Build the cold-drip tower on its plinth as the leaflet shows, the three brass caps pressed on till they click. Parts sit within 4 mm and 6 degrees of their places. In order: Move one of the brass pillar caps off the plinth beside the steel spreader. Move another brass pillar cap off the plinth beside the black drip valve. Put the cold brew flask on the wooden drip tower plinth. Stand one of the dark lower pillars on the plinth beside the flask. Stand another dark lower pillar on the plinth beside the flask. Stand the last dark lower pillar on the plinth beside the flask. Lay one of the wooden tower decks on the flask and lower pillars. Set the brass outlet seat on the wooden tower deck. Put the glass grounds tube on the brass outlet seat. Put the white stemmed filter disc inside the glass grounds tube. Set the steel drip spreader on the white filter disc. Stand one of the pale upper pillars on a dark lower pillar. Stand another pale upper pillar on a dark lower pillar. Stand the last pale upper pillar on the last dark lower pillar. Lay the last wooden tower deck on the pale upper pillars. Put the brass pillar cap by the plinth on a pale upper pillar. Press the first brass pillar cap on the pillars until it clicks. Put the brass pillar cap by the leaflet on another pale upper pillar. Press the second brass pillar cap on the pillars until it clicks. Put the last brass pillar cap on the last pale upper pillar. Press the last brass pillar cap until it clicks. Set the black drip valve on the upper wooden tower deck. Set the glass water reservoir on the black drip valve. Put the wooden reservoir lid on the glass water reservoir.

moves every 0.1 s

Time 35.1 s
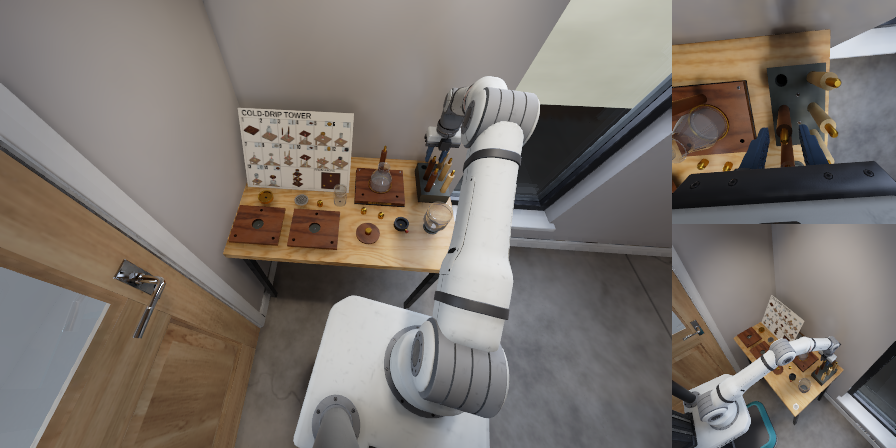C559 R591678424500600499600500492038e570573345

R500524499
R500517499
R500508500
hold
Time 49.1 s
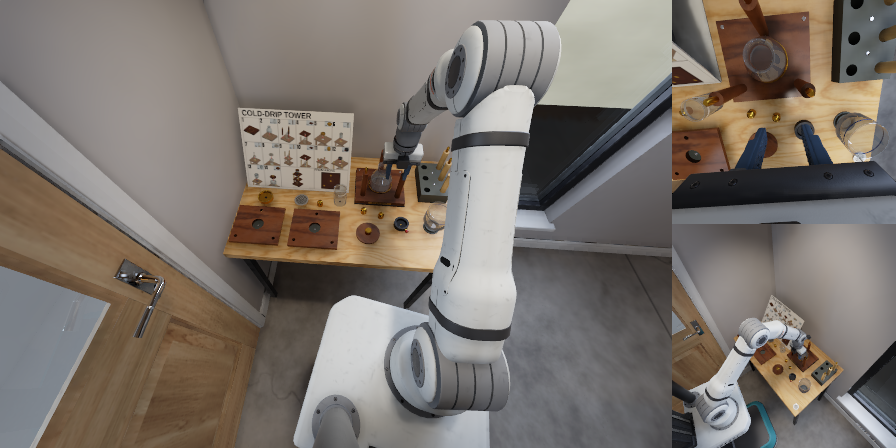C559 R549668394501600500600499492049e548543328

R456518475499500501533
R457524479
R458527481
R458529481
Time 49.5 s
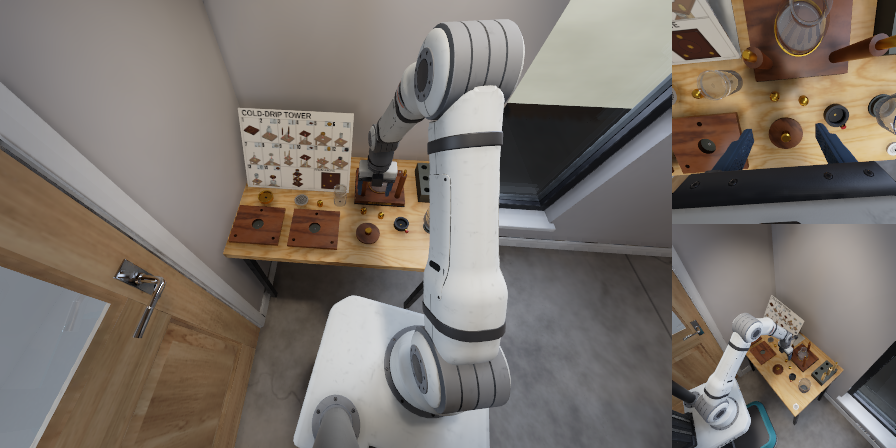C559 R530677384500600499600500492082e537544328

R458529481
R458528481
R457526481
R457525480
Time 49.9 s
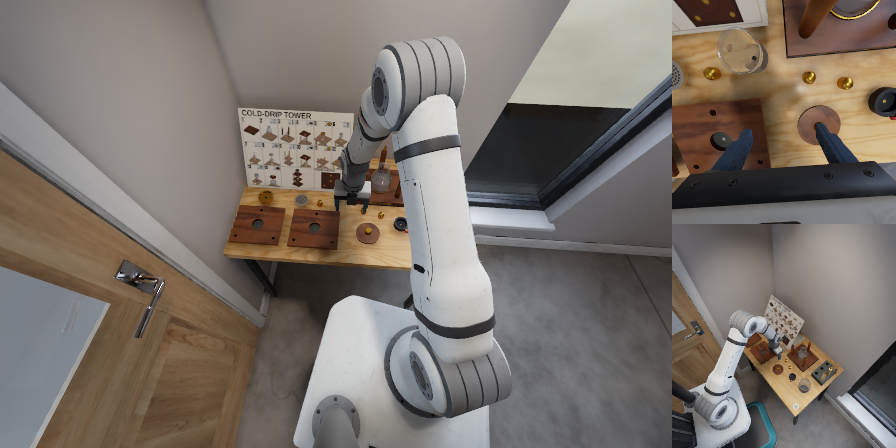C559 R512689375500600499600500492082e525550331

R458523479
R462519481
R470515485
R483508492
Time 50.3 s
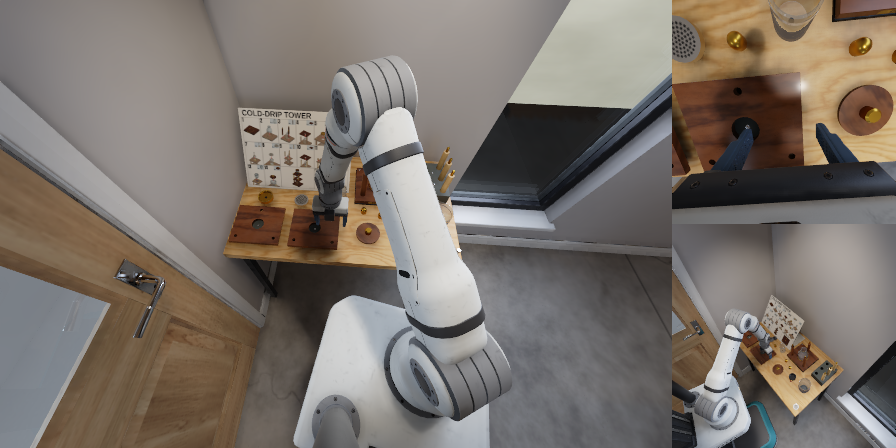C559 R496698368501600499600499492082e513555331

hold
R500500500
hold
hold
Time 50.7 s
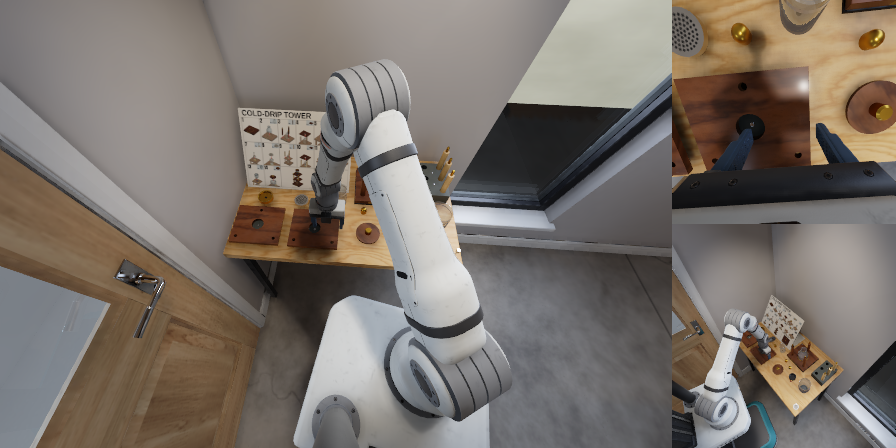C559 R494699367500600499600500492082e512556331

hold
R502508501
R504517501
R503518501
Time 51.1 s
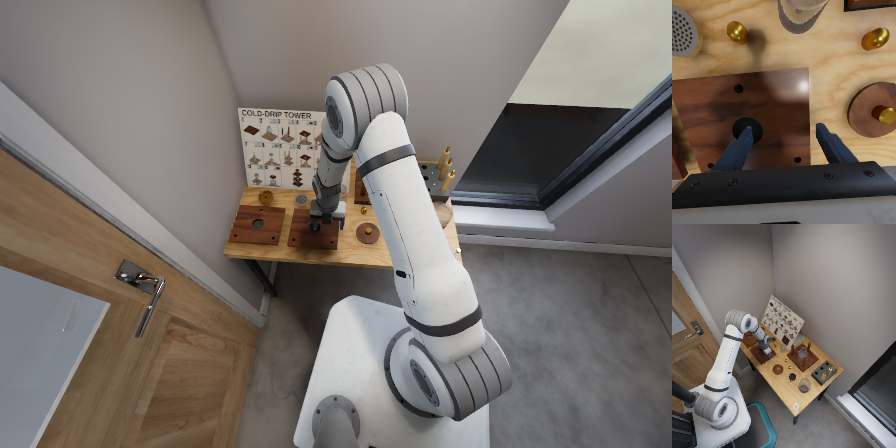C559 R495703367500600499600500492082e512559333

R502514500
R501508499
hold
hold
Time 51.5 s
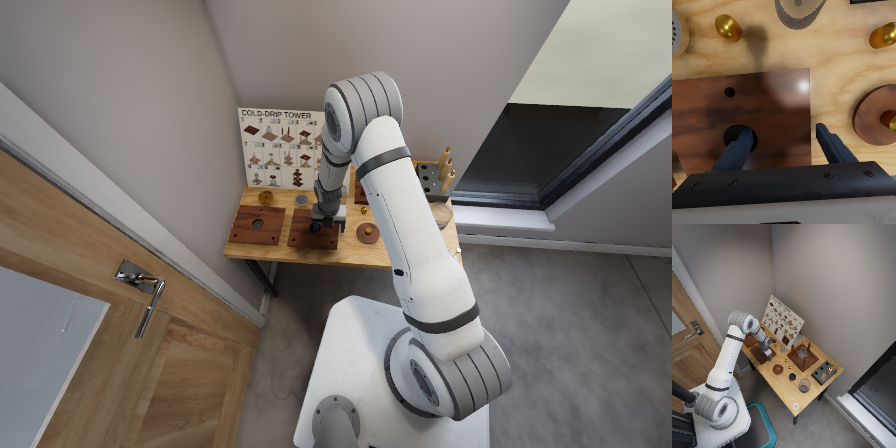C559 R496706367500600499600500492082e511562334

R500499500500500500477
hold
hold
hold
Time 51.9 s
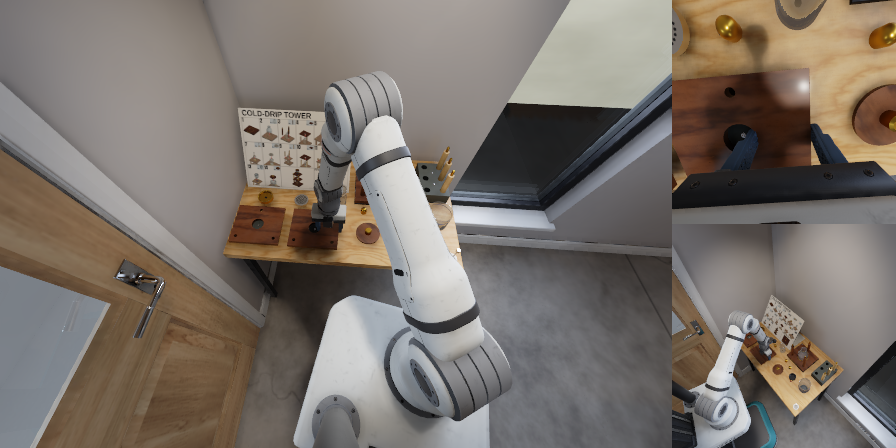C559 R496706367500600499600500492066e511562335

hold
hold
hold
R500500500500500500504
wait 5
R502484500
R505466501
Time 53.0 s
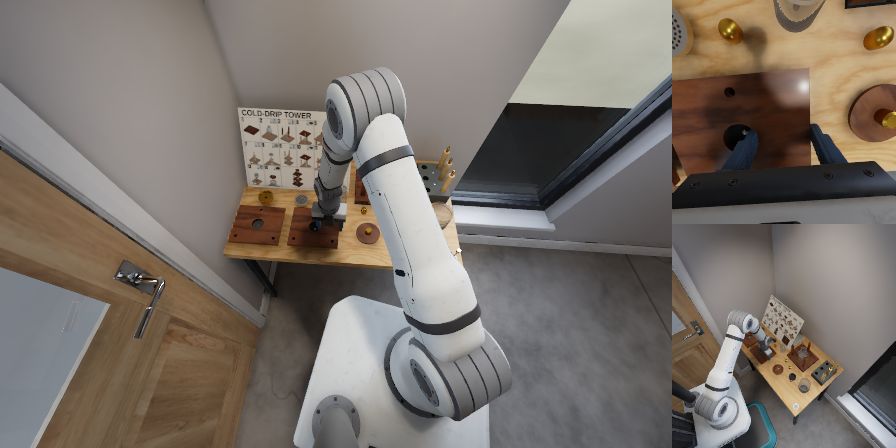C559 R496702367500600499600499492066e512560333

R512454504
R519452507
R526454512
R531457515
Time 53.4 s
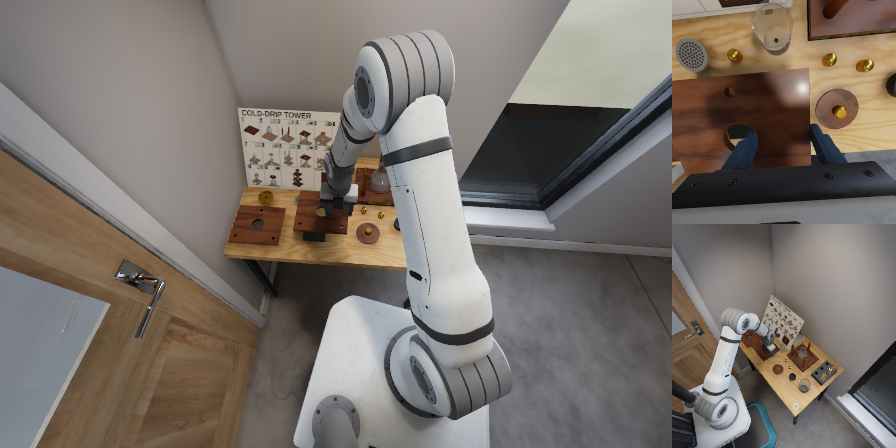C559 R505682371500600499600500492066e521546326

R535460518
R536463521
R537467524
R538471526
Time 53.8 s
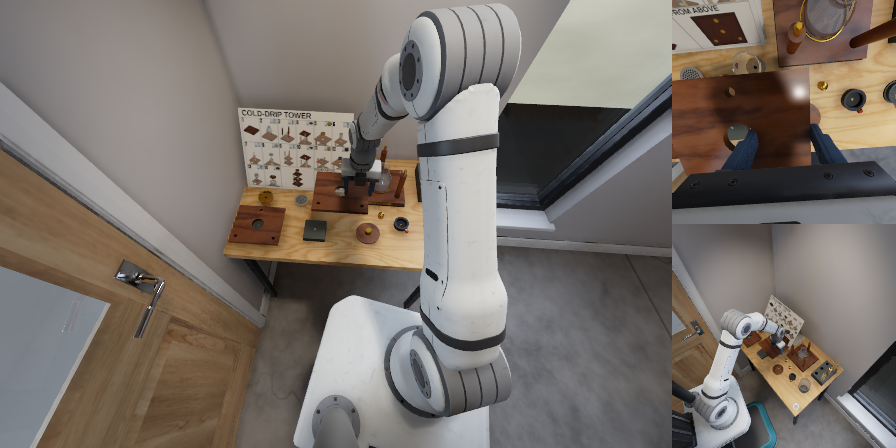C559 R521667381500600499600500492066e532538321

R538475530
R538478533
R538482535
R538487536
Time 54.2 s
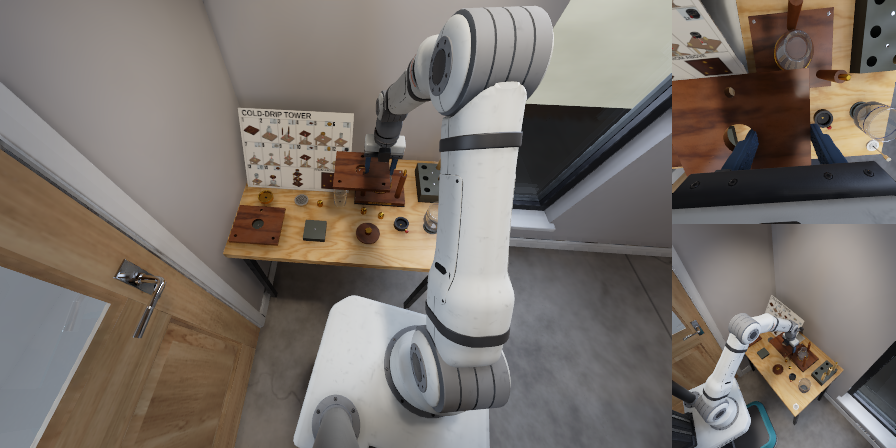C559 R538658395500600498600500492066e542539324

R537493539
R536499541
R534508541
R531516538
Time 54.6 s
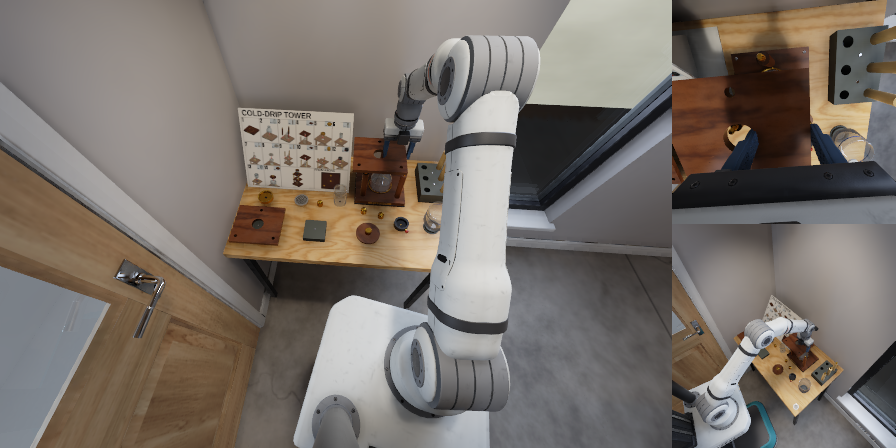C559 R553660413500600498600500492066e549549333

R525520529
R518520519
R508512509
hold
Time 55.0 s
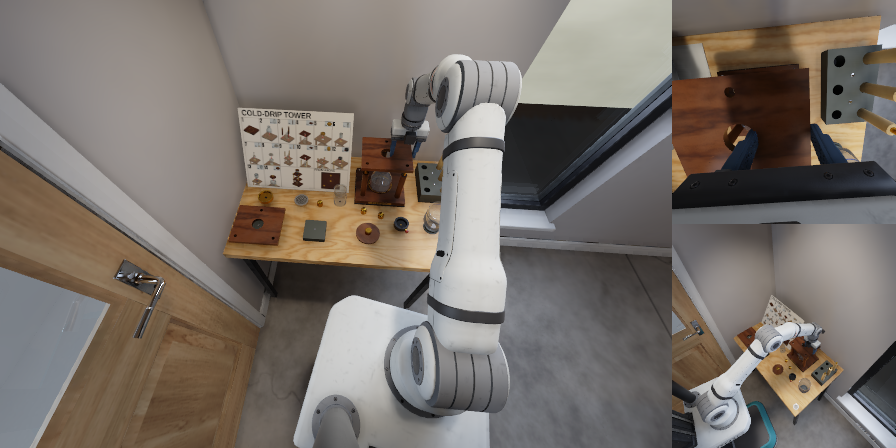C559 R560667420500600499600500492066e554560341

R499499500
hold
hold
hold
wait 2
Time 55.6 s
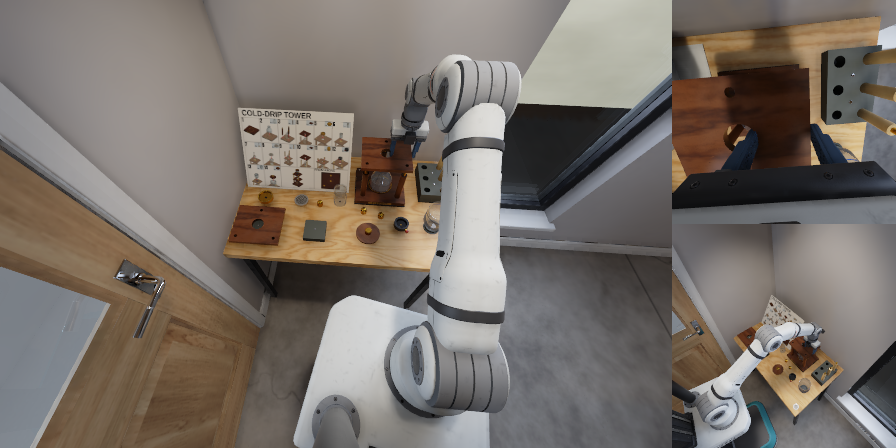C559 R560667420500600499600500492066e554560341

hold
R499500499
R500503499
R500504499500501500500
R500504499
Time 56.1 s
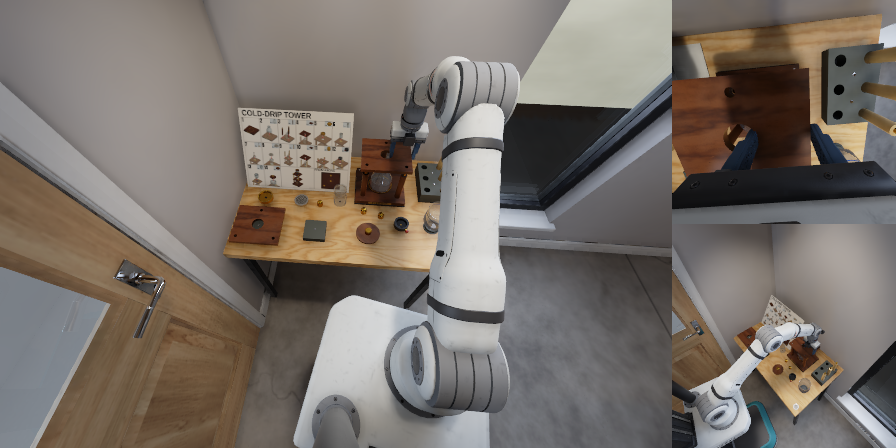C559 R559668420500600499600500491066e553561341

R500504500
R500504500
R500504500
R500504500
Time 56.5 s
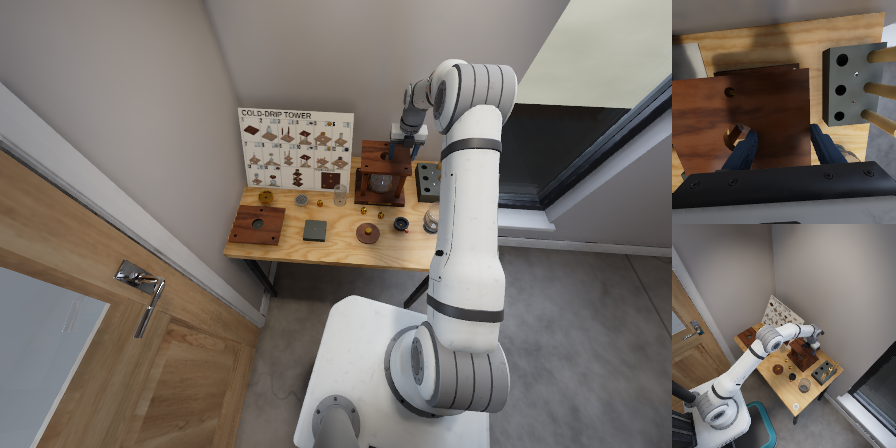C559 R559670420500600499600500491066e554562342

R500504500
R500504500
R500504499
R500504499
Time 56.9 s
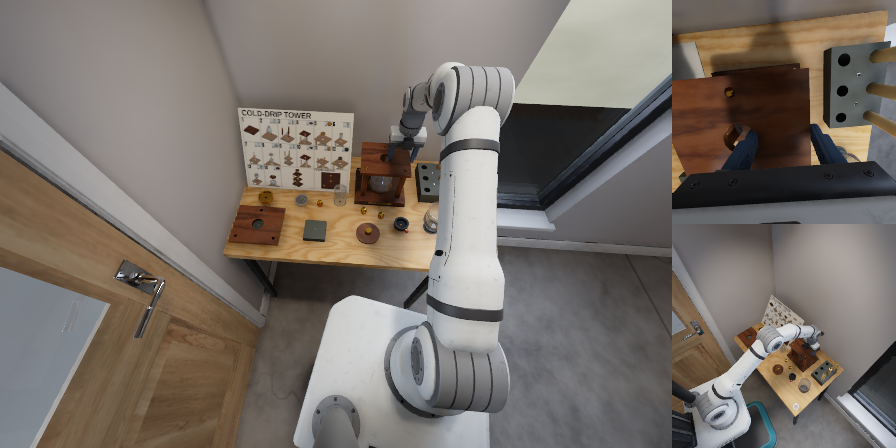C559 R560673420500600499600500491066e554563342

R500504499
R500504500
R499504500
R499503500
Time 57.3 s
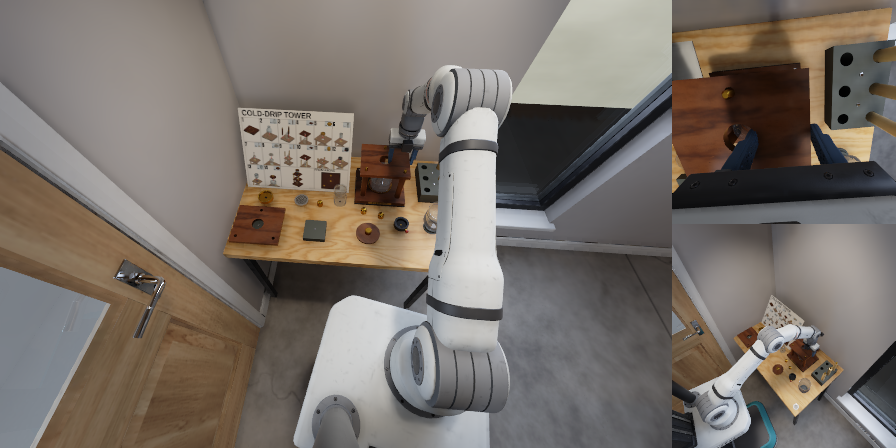C559 R559675420500600499600500491066e554564343

R500502500
hold
hold
hold
R500500499500500500511
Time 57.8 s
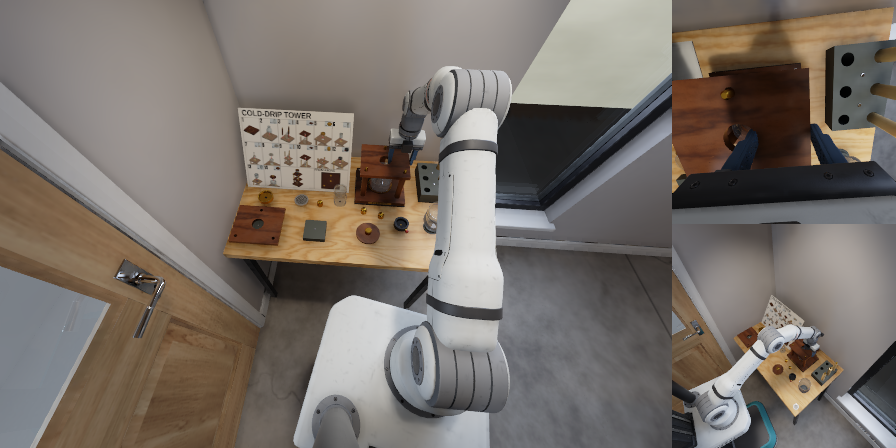C559 R559675420500600499600500491066e554564343

hold
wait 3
R500500500
hold
hold
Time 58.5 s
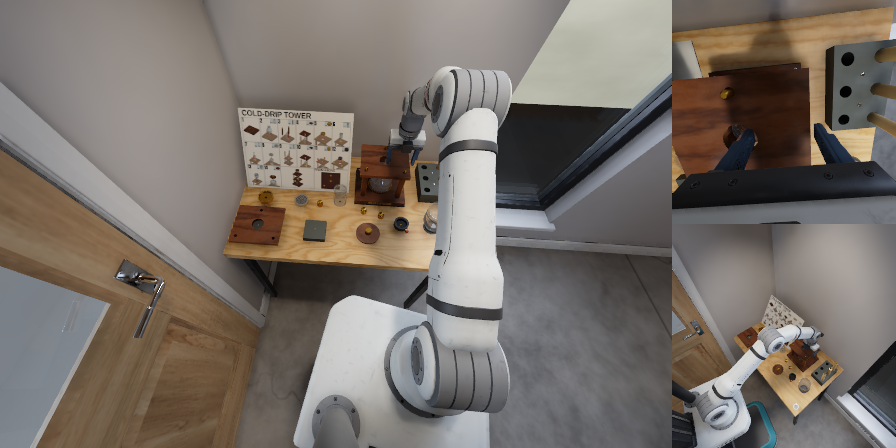C559 R560675420500600499600500491077e554564343

R492488499
R482477499
R467475498
R455482497501500500500
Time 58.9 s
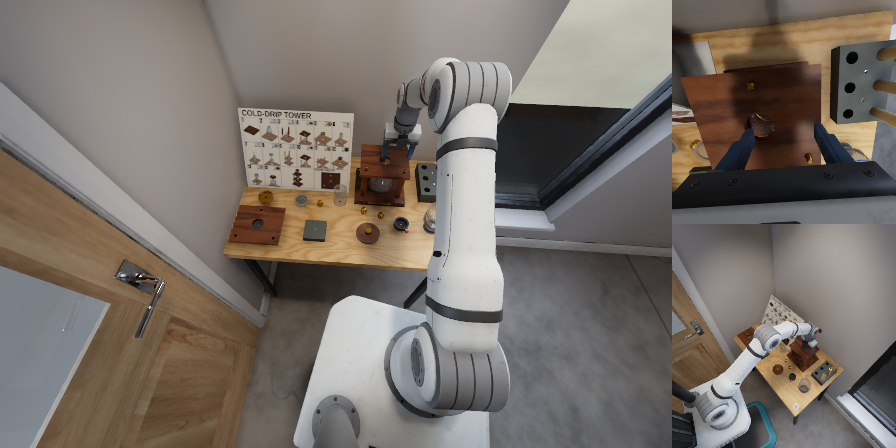C559 R552668420500600499600500491077e549560341

R449488497
R448491497501500500500
R448496497501500500500
R447501496502500500500
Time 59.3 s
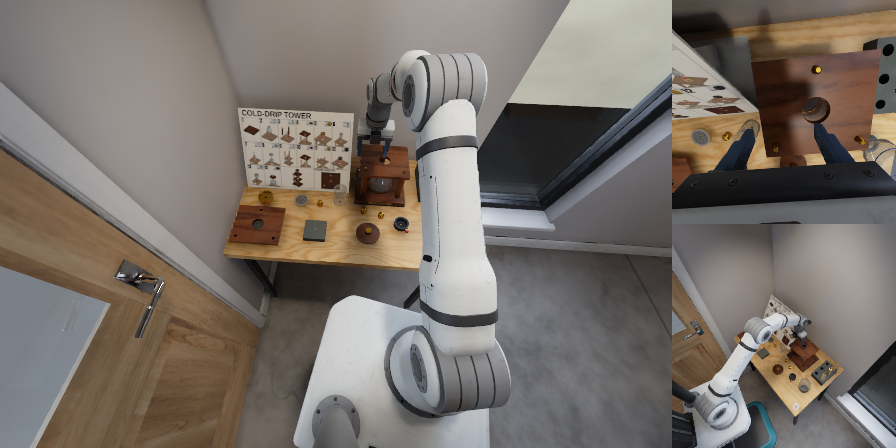C559 R530664418500600501600500491077e538557339

R447506496
R448509496502499500500
R450514496
R451517496502500500500
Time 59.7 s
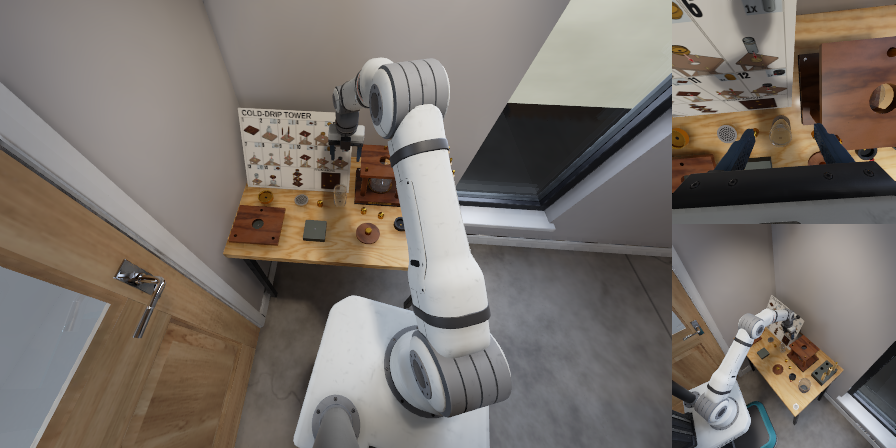C559 R507668416501600503600499492077e526559338

R452520496
R452522495502500501500
R453524495502500501500
R454525495502500500500
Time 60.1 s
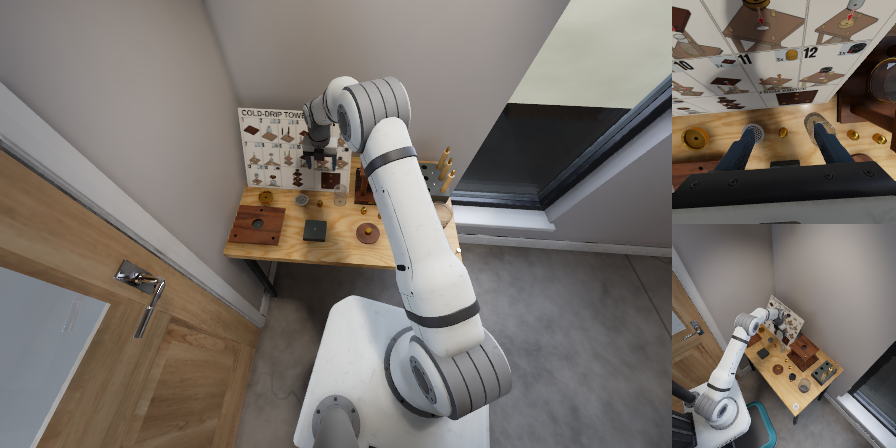C559 R486678415501600506600500491077e514567339

R455527494502500500500
R455527494502500500500
R455525493502500500500
R454524493
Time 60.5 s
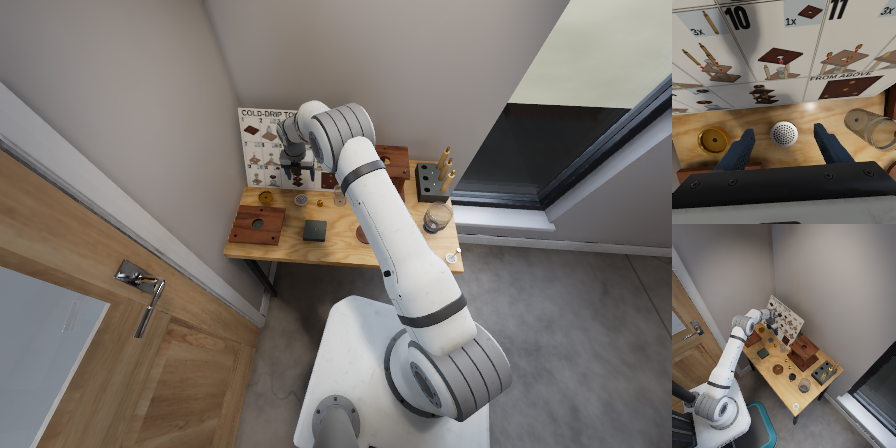C559 R466690412502600509600499491077e502579339

R453522492502499501500
R452520492
R451516491501500500500
R451515491
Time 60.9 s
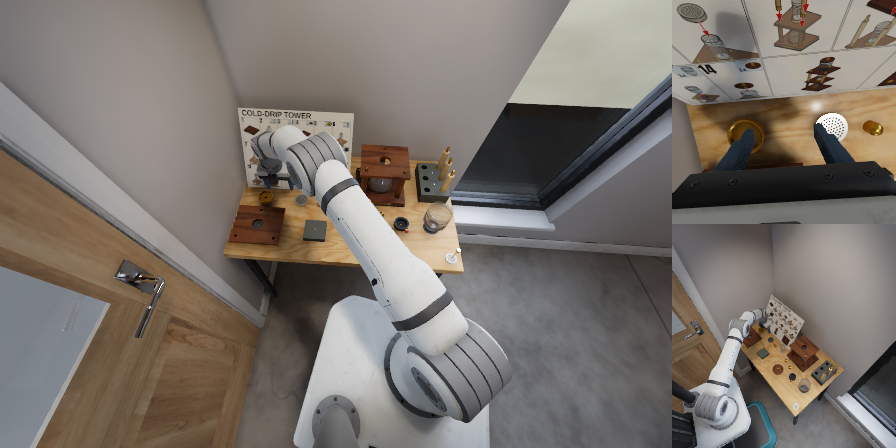C559 R446698408502599510600499492077e491593336

R457513493
R466511494501500501500
R481506497
hold
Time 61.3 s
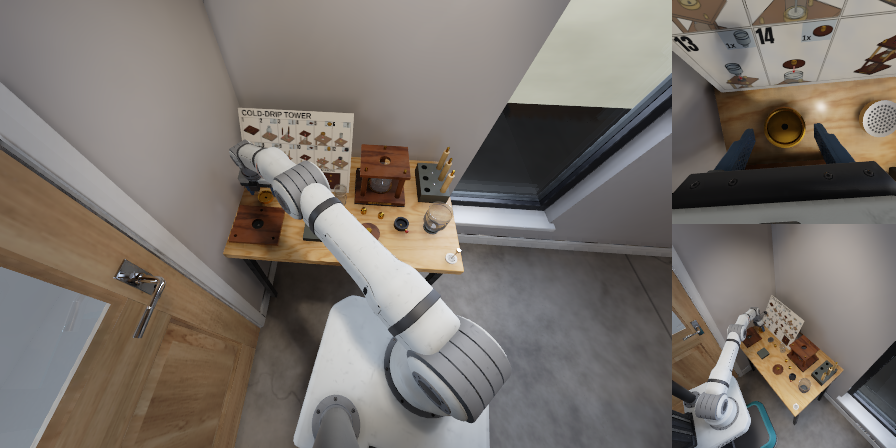C559 R431703406502599511600499492077e484606333

hold
hold
R500500500
hold
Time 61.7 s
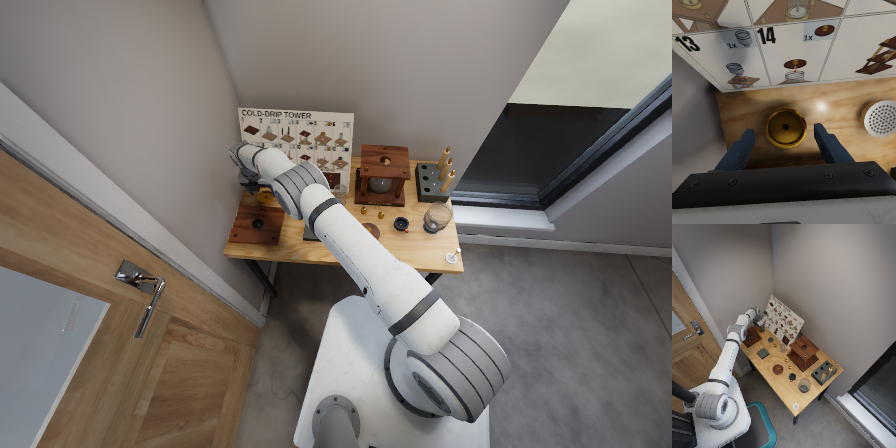C559 R431703406501599511600500492077e484606334

hold
R500500501
hold
hold
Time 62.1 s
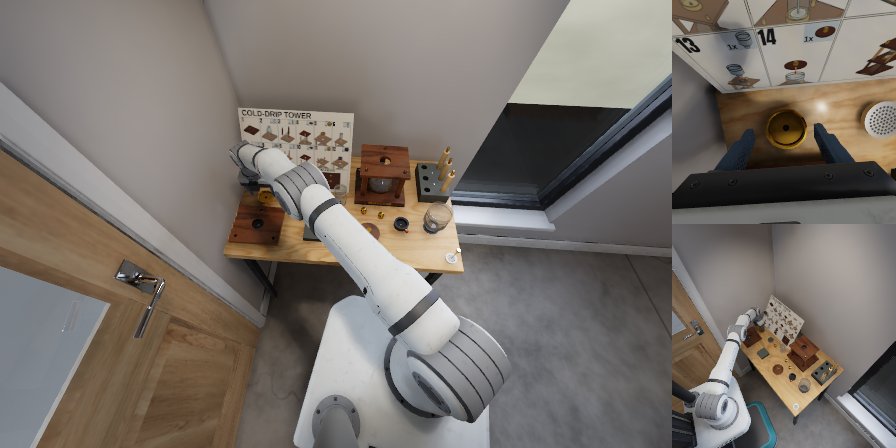C559 R431703406501599511600500492077e484606334

hold
R502506500
R503513500
R502514499
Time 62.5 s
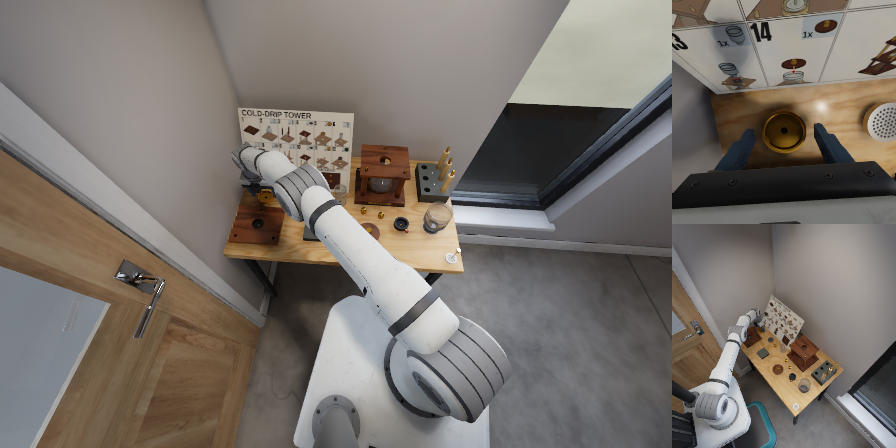C559 R432707406501599511600500492077e484608334

R500511499
R500505500
hold
hold
R500500500500500500479
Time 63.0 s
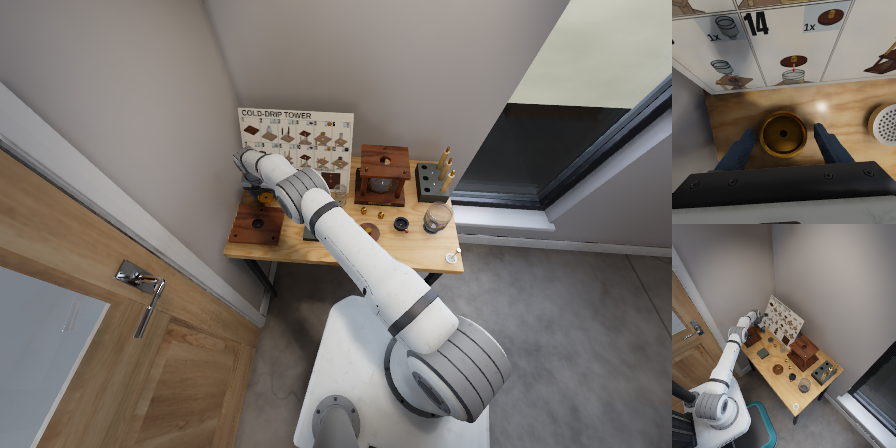C559 R432709406501599511600500492077e484610334

hold
hold
hold
hold
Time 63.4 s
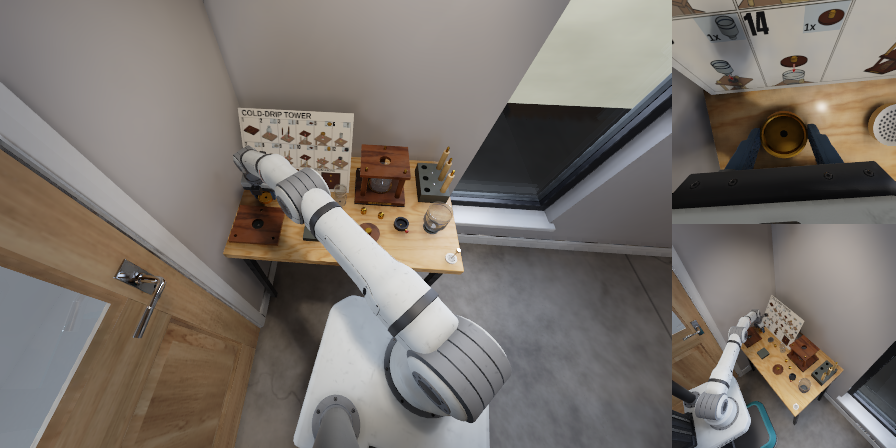C559 R432709406501599511600500492060e484611334

hold
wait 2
R506486501
R515472503
R527464506
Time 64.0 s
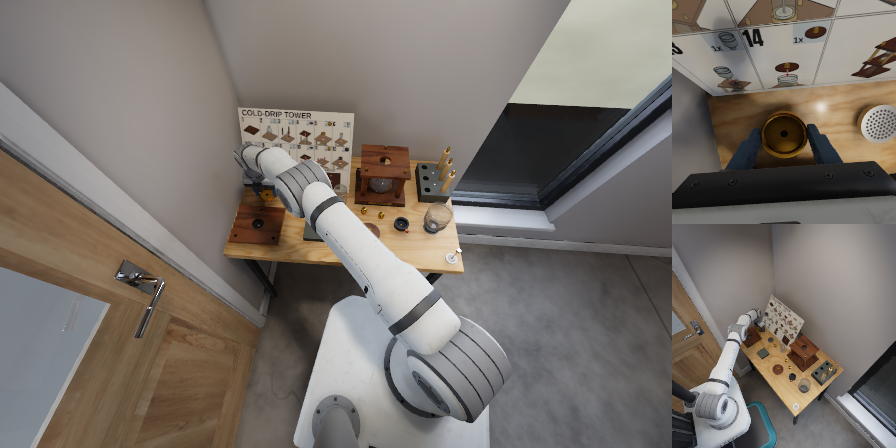C559 R435703407501599512600500492060e486603334

R536467507
R542469508
R544471508
R545472508
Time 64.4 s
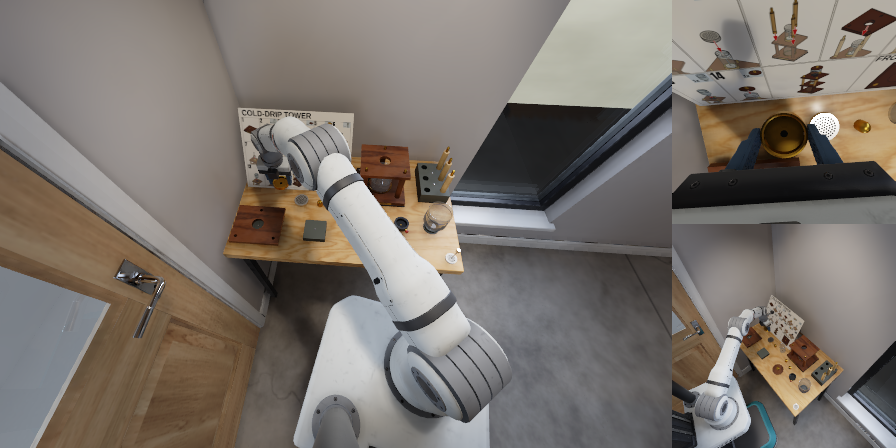C559 R452690410501599512600500492060e495583336

R546474508
R546475507
R547476507
R547477507
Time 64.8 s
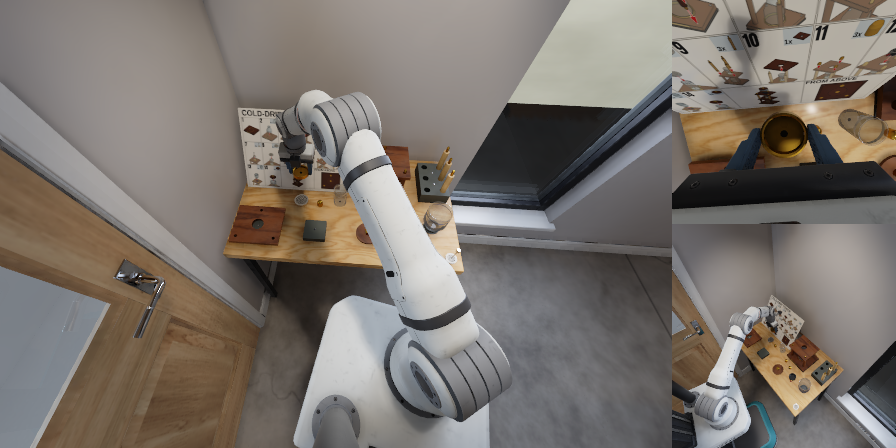C559 R472679414501599511600500492060e507570337

R548479507
R549480506
R549481506
R549482505
